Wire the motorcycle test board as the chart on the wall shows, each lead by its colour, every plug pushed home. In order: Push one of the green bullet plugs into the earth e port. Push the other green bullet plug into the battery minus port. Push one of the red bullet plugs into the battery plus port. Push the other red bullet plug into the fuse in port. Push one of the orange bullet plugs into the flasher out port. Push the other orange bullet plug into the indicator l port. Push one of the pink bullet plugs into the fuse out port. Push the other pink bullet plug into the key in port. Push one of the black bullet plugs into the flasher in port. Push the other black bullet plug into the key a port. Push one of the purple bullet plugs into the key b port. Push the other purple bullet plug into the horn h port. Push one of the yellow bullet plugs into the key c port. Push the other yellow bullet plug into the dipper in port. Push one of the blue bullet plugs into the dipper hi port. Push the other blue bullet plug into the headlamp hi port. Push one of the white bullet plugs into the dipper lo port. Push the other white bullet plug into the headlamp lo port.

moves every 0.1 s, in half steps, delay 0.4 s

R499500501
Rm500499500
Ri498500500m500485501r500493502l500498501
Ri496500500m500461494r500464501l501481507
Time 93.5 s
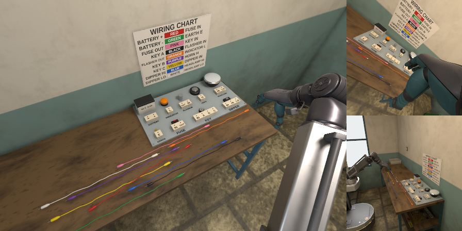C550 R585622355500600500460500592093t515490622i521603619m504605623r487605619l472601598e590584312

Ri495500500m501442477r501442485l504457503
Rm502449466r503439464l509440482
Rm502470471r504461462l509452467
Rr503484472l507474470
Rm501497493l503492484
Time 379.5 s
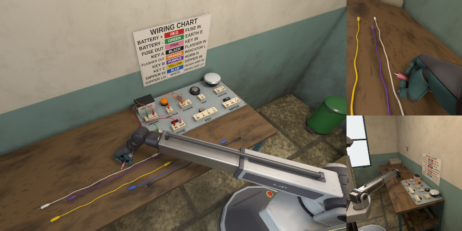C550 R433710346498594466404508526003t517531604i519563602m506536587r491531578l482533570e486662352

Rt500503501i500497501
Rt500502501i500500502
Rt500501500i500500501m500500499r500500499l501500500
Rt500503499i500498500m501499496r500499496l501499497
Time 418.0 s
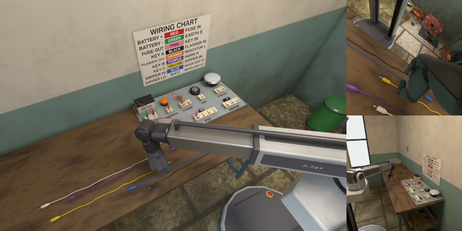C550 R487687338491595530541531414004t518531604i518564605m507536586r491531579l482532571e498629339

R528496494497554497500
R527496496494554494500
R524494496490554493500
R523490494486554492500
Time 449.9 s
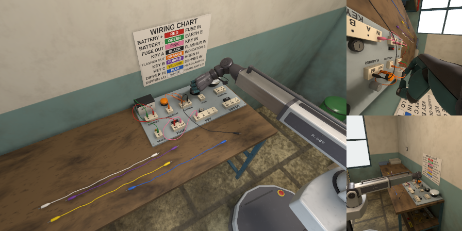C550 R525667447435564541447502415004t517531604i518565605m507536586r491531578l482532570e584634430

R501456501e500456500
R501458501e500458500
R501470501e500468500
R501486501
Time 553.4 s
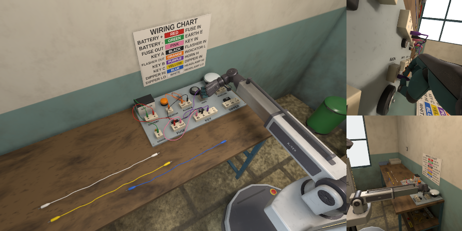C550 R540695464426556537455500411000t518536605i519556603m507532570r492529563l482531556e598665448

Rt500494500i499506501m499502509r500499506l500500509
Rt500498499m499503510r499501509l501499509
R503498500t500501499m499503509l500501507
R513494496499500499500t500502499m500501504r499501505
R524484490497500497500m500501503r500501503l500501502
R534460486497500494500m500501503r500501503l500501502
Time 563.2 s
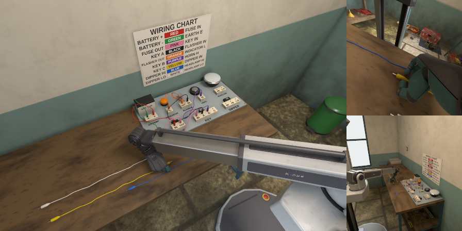C550 R488707346524594524549509413004t518531604i518565605m506536586r492531578l482532570e483654349

Ri499498502
Rt499504501i499498502
Ri500498502
Rt499500501i499501502
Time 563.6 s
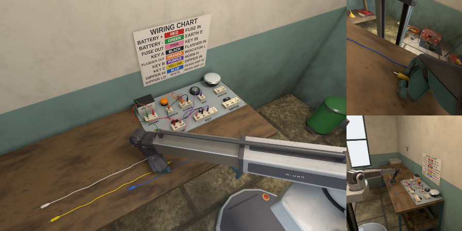C550 R489710346524594523550508414002t518532603i519561602m506536586r492531578l482532570e483656349

Rt499502500i500500501m500499498r500499497l501500498
Rt499503499i500499500m500498496r500499496l502499496
Rm500498496r500499496
Rt499503499i500497500m500498496r500499496l502499496
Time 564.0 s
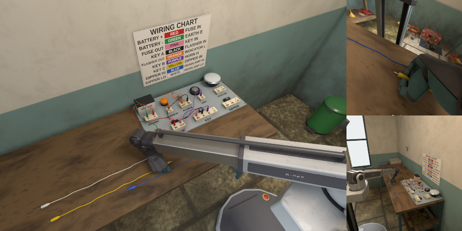C550 R489710346524594523550509414000t518535603i519558602m506536586r492531578l482532570e483656349

Rm500498496r500499496l501499496
Rt499502500m500499496r500499496l501499496
Rt499503499i500496500m500499496r500499496l501499496
R501510501t499507497i501493498m500499496r500499496l501500497
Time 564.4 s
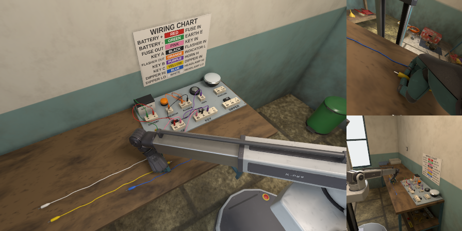C550 R489710346524594523550509414000t519536602i519558601m506535584r492530576l483531567e483656349

R501508501i502492497m500499496r500499496
R501506501t500508496m500499496r500499496l500501498
R501504501i501492497m500499496r500500496
Rm500500497l500501498
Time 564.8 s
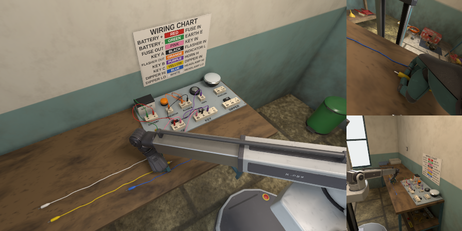C550 R489710346524594523550508414000t519537602i519558601m506533579r492529572l484530563e483656349

R503502503
R503500503m500501498r500500497
R501492501
R503478503500500503500
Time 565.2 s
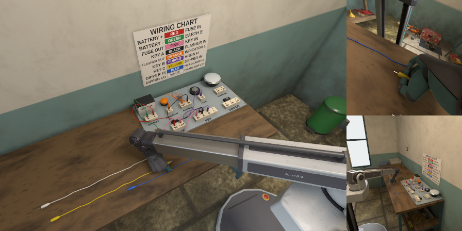C550 R489710346524594523550508414000t519537602i521558602m507532574r492528568l484530559e483656349

R504460504500502506500t500506496i501493496m500500499r499501498
R510434507499504510500t500503498i501496498
R517410511497506517500t500502498
R523390514497506523500r500500498
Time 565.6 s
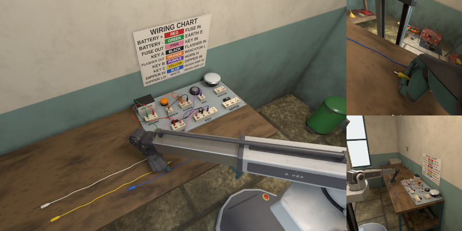C550 R489709346524594523550508414000t519538603i519558603m507532571r492528565l483531557e483656349

R525382514497506525500
R527376516496506527500t500503498i501494497
R530376518496508527500t500504497i501493496
R531378520497508528500t500506496i501492495
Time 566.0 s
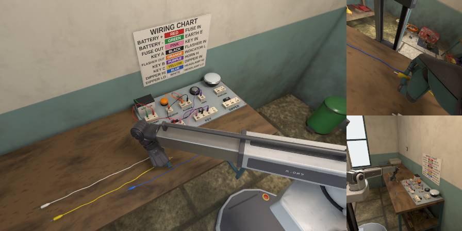C550 R490699347519596522548511413000t519537603i519558603m507532570r492529565l483531557e489642351

R537380523499506530500t500507496
R541382524499506530500t500508495i502491494
R544384527499508530500
R547386530501508530500t501510495i502490494
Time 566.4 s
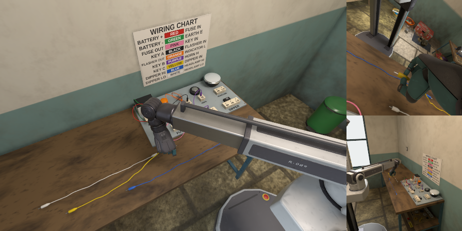C550 R496670350499598519539518410000t519537603i519558603m507532570r492529564l483531557e505616354

R552390532501506530500
R569406541499508530500
R586428549497510528500
R601458558499512524500
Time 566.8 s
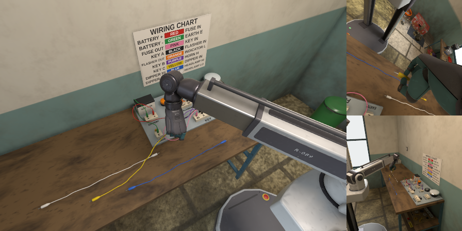C550 R502648353481596519531525408000t518537603i519557603m507532570r492529564l483531557e524594358

R608482562497512520500
R610496565496512518500
R612500566497512520500
R609500569499512518500
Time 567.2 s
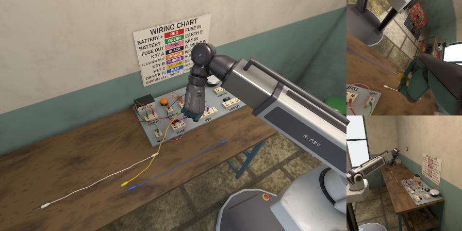C550 R517625362459589521518531407000t518537604i519556602m507532570r492529564l483531557e548578363

R608500573499514516500
R605502579499514516500
R603502578500512517500t502511493i502492496
R603502575500512517500
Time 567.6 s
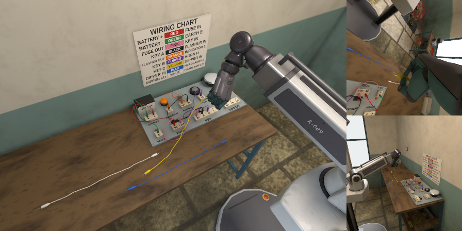C550 R540622375447582524505530405000t518537604i519556602m507532570r492529564l483531557e577579371

R601502575500514517500
R569502586497520517500
R528502599492526517500
R475502605487524513500
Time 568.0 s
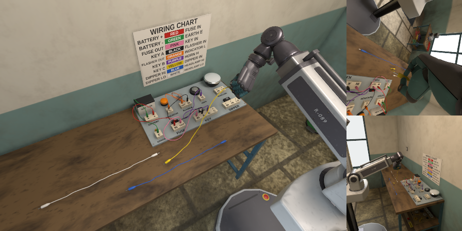C550 R562621390439574528492529405000t518537604i520556602m507532570r492529564l483531557e601582381

R435502599487522507500
R415502596487520507500
R417502592487518507500
R428502581487518507500
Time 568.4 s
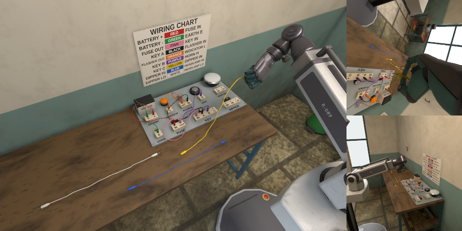C550 R576621407434566535475524406000t518537604i523555603m507532570r492529564l483531557e619586393

R444504562489518506500t503511492i498492495
R465510538487516507500
R484514518486514506500
R494512508490510504500t503510493
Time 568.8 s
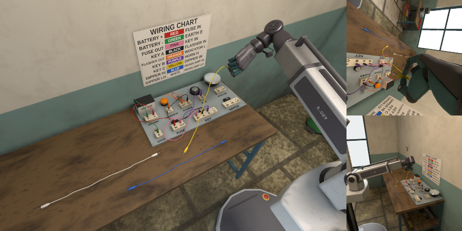C550 R563621425435566537462514409000t518537605i523555603m507532570r492529564l483531557e609588412

R499506504496506501500t502507495i495496498
Rt501505496i494497499
hold
Ri499496498
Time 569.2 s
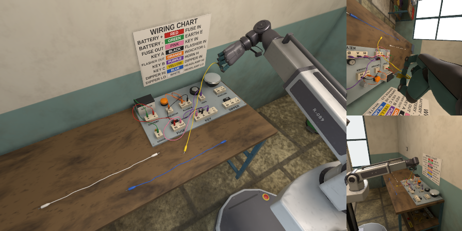C550 R553623437437568538450502413000t519537605i526555602m507532570r492529564l483531557e604591420

Ri501497497
hold
hold
hold
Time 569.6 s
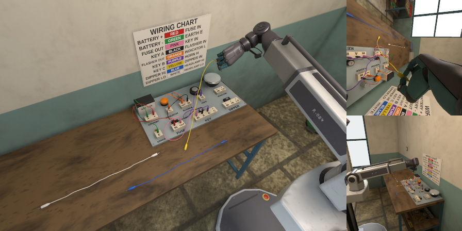C550 R553624437438568539448500415000t519538604i519557604m507532570r492529564l483531557e604592420

hold
R501502501
R501508501e503508500
R500518503e501518501
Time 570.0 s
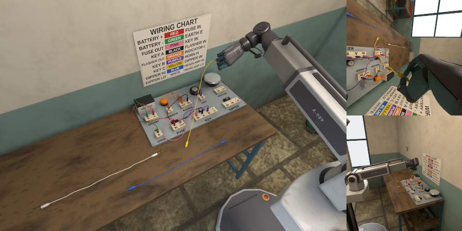C550 R553624437438568539448500415000t519538604i519557603m507532570r492529564l483531557e604592420

R499526501e499528501
R499536501e500536500
R501544501e501544499
R501550501e501550499
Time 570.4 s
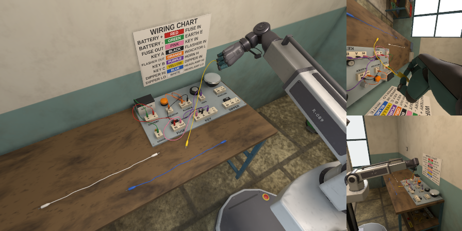C550 R553625437438568539448500415000t519538603i519557603m507532570r492529564l483531557e604593420

R501556501e501556499
R501556501e500556500
R501550501e500550500
R501546501e500546500
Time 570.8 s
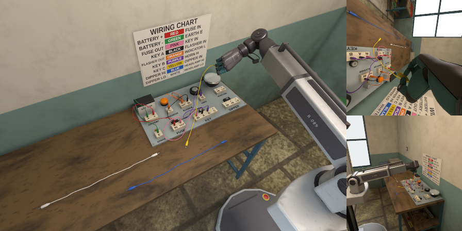C550 R553632437438568539448500415000t519538603i519557603m507532570r492529564l483531557e603600420

R499546501e500546500
R499544501e500546500
R501544501e500546500
R501546501e501546499
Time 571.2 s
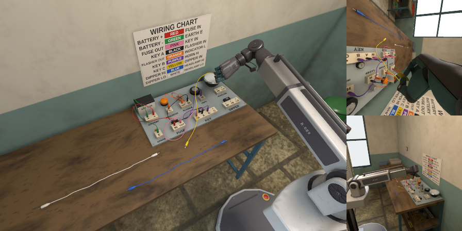C550 R553644437438568539448500415000t519538603i519557603m507532570r492529564l483531557e604612420

R501546501e500546500
R501544501e500546500
R501544501e500546500
R499544501e500546500
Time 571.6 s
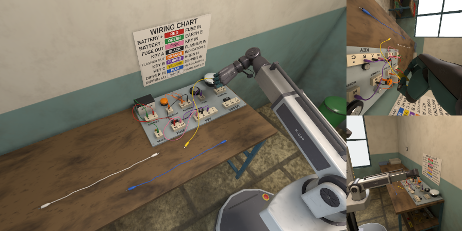C550 R553654437438568539448500415000t519538603i519557603m507532570r492529564l483531557e604621420

R499546501e500548500
R501546501e501546499
R501546501e501546499
R501546501e501546499
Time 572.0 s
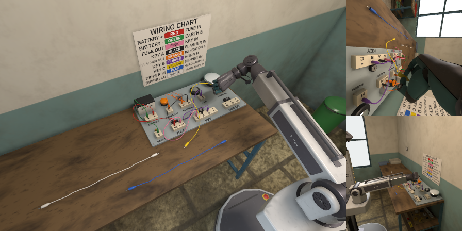C550 R553664437438568539448500415000t519538603i519557603m507532570r492529564l483531557e604631420

R500548500e500548500
R501540501e500540500
R501538501e500540500
R501540501e500542500
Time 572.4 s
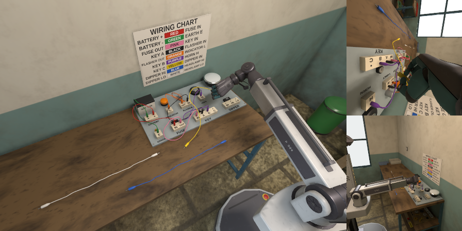C550 R553674437438568539448500415000t519538603i519557603m507532570r492529564l483531557e604641420

R499536501e500538500
R499528501e499530501
R501518501e501520501
R501510501
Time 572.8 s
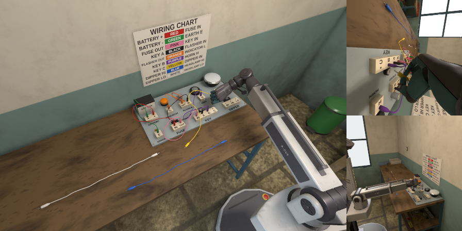C550 R553683437438568539448500415000t519538603i519557603m507532570r492529564l483531557e604650420

hold
hold
hold
hold
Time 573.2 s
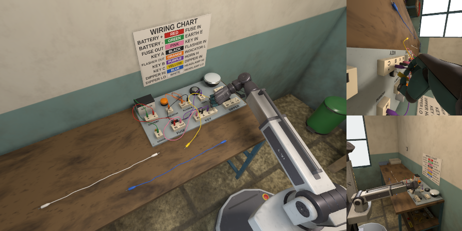C550 R553689437438568539448500415000t519538603i519557603m507532570r492529564l483531557e604657420

hold
hold
hold
hold
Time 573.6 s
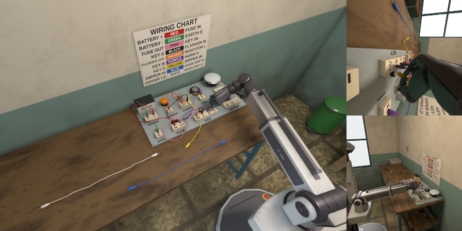C550 R553689437438568539448500415000t519538603i519557603m507532570r492529564l483531557e604657420

hold
R499504501504500510500
R497510500510500518500
R496512499514500523500
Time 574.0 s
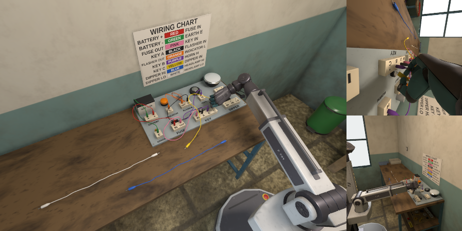C550 R553689437438568539448500415000t519538603i519557603m507532570r492529564l483531557e604657420

R494514500514500520500t500504498i501495498
R496512501509500511500
R499510501
hold
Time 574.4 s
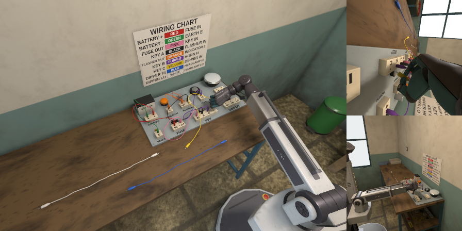C550 R553690437433562541448500415000t519538603i519557603m507532570r492529564l483531557e605660418

R501504501500500500500i500495497
Rt501506497i500494497
Rt501507496i501493496
Rt501508495
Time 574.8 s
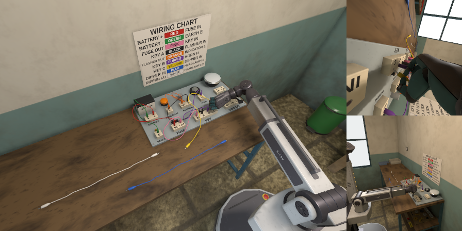C550 R551692437428553545448501415000t519537604i520557603m507532570r492529564l483531557e607666416

Rt502509494i502492495
Rt502510494i502491495
hold
Ri500491494
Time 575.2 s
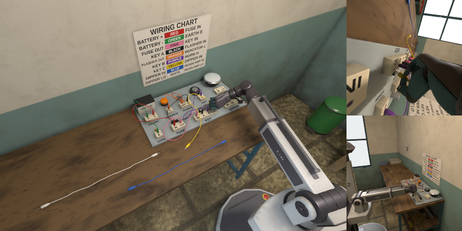C550 R551692437428553545448501415000t519537604i519557603m507532570r492529564l483531557e607666416

Rt501509494i498493495
Rt501506496i497496497
Rt501505497i498497498
hold
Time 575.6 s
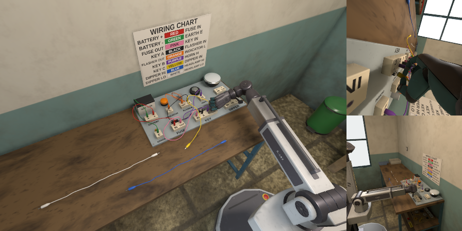C550 R551692437428553545448501415000t519537604i523556603m507532570r492529564l483531557e607666416

Ri500497499
hold
hold
hold
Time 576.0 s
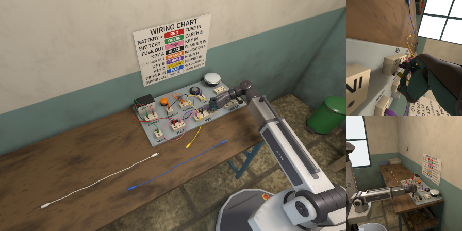C550 R551692437428553545448501415000t519537604i520556603m507532570r492529564l483531557e607666416

R504496499t500504497m500500501
R508494497i500498499m500500502r500501500l501500502
R507498499t500503498m500501503r499501501l501500503
R504502501m500501504r499501502l500500504
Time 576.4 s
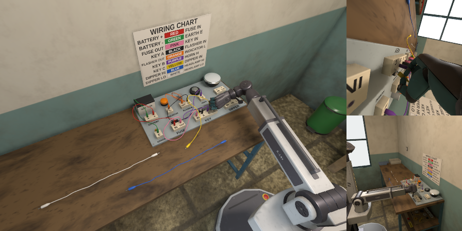C550 R551692437428553545448501415000t519537604i519557603m507532570r492529564l483531557e607666416

R503504500t500502498m500501504r499500502l500500504
R503506500500500503500m500500504l500500504
R504504499506500511500r500500501
R507500499513500521500m500500502r500500501l501500503
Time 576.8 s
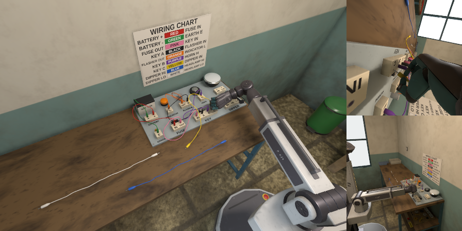C550 R552692437428553545448501415000t519537604i519557603m507532571r492529565l483531557e608665415

R508498497516500527500m500501502
R508500497514500525500
R507500496509500514500
R507500496
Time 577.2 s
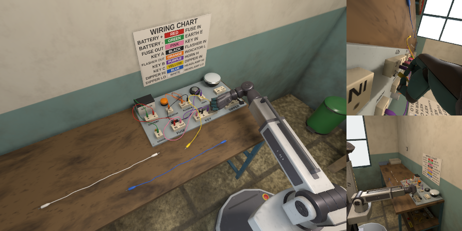C550 R553692436426549546448501415000t519537604i519557603m507533576r492529569l483531561e609667415

R508500497
R507500499
R504502499
hold
